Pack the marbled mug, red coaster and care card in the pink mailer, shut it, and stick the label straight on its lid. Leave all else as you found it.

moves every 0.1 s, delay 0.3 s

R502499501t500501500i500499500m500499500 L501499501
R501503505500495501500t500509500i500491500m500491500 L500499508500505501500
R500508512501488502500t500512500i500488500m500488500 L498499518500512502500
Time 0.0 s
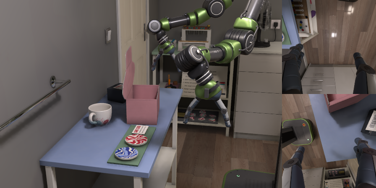C519 R532624721500600500405500532126t500425646i512574647m488574647e598544741 L556624541500600500595500468126t500575645i512426647m488426647e599566609

R499513518501481504500t500511499i500489499m500489499 L497499528500519503500
R500514521502478504500t500510499i500490499m500490499 L497498534500522504500
R501515522502477504500t500511500i500489500m500489500 L497497536500523504500
R501514522502477504500t500512500i500488500m500488500 L497497535500523504500
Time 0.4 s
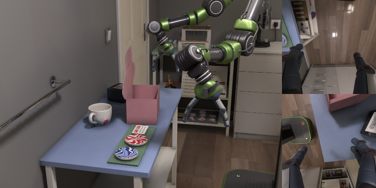C519 R532625723499600501403499525111t500435646i512563647m488563647e597543741 L555624544499600500592501461126t500575645i512426647m488426647e601567611

R502513523502477504500t500512500i500488500m500488500 L496498535500523504500
R503513523502477504500t500512500i500488500m500488500 L496499534500523504500
R503512523502477504500t500512500i500488500m500488500 L496499535501523504500
R504511523502476504500t500503500i500497500m500497500 L496498535501523505500
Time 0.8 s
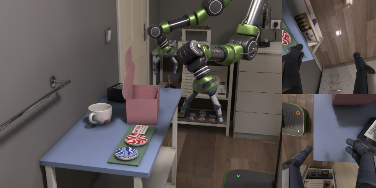C519 R531631730494600501400494498084t500449645i512550647m488550647e597543742 L554623556495600501578505438126t500575645i512426647m488426647e607574622

R505509523502476504500t500511498i500491499m500491499 L496498536500523505500
R507508523502477504500t500502500i500499500m500499500 L497498536500523505500
R509506524502477504500t500511499i500492499m500492499 L497498535500524504500
R511504524502477504500t500501500i500499500m500499500 L496498535500524504500
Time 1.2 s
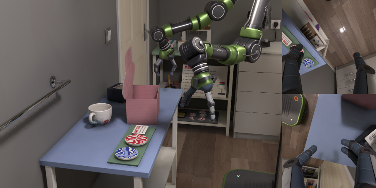C519 R531635737489599501405490471062t500460645i512539647m488539647e601549744 L552623568490599504558509419126t500575645i512426647m488426647e614579631

R513502524503477504500t500499500 L496499535500523504500
R515500525503477504500t500496501 L496499535500523505500
R518497525503477504500 L496499535500523505500
R520495526503477504500 L496498535500523505500
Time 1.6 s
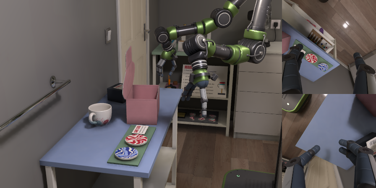C519 R534637745485599499417487446049t500467645i512534646m488534646e610559746 L550623580487599507533511406126t500575645i512426647m488426647e621582639

R522494525503477504500 L496498535500523504500
R523493526503477504500 L496498535500523504500
R523491526503477504500 L496498535500523504500
R524490526503477504500 L496498535500523505500
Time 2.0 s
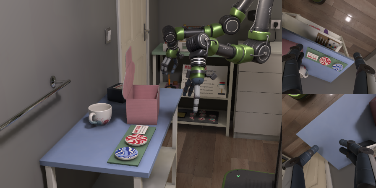C519 R540637753481598498435486425054t500464646i512534646m488534646e623569750 L548623591484598510506511401126t500575645i512426647m488426647e629584644

R525489526503477503500 L496498535500523505500
R527489526503477503500 L496498535500523505500
R527489526504477504500 L496498535500523504500
R527489526504477504500 L496499536500523504500
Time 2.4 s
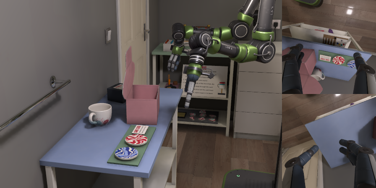C519 R547634762477597495459486410054t500464646i512535646m488535646e637577753 L547622603483598514478511403126t500575645i512426647m488426647e635584648

R526488525504477504500 L496498535500523505500
R527488525504477504500 L496498535500523505500
R527488525503477504500 L496498535500523505500
R527488525504477504500 L496498535500523505500
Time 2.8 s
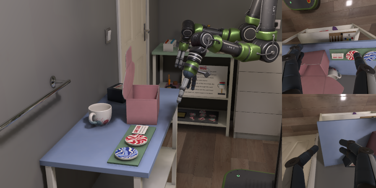C519 R555631769475597493482488402054t500464646i512535646m488535646e652582755 L545622614483597518456509411126t500575645i512426647m488426647e641584651

R527487526504477504500 L496499535500523505500
R527487525504477504500 L496499534500523505500
R527487525504477504500 L496499534500523504500
R527487525504477504500 L496498534500523504500
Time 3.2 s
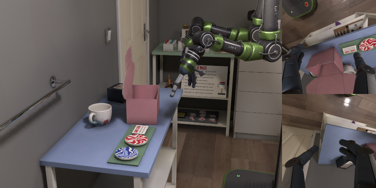C519 R564627778474596490509492401054t500464646i512535646m488535646e665584756 L544621626484596522433506426126t500575645i512426647m488426647e645584652

R522490520504482503500 L496498527500519504500
R513494512 L498499516
R506497504
hold
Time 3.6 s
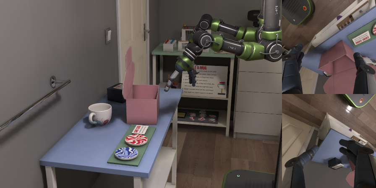C519 R574622787473595486539498408054t500464646i512535646m488535646e676585754 L542621639486595526414501450126t500575645i512426647m488426647e648584652

hold
hold
hold
hold
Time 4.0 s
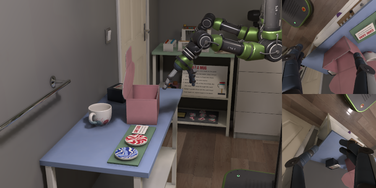C519 R576621789473595486544500410054t500464646i512535646m488535646e679584753 L542621642486595528410500456126t500575645i512426647m488426647e648584652

R502500500 L502498500
L503498500
R502500500
hold
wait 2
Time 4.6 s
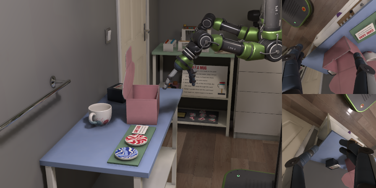C519 R576621789473595486544500410054t500464646i512535646m488535646e679584753 L542621642486595528410500455126t500575645i512426647m488426647e648584652

B501503500
B503511500
B506522500
B509533500
B511542501
